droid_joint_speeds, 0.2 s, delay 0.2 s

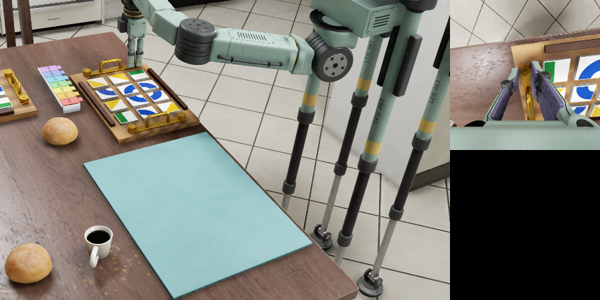R joints 18 96 90 81 84 91 91, 533 -503 47, 0 0 -100, 18 98 0, 22. Torso joints 575. Base. Camera 1369 1022 986, -51 -63 -59, -82 57 11

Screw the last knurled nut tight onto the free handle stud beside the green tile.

[0.00, -0.03, -0.04, 0.01, 0.04, 0.03, 2.05, 0.85, 0.000, 0.000, 0.000, 0.00]
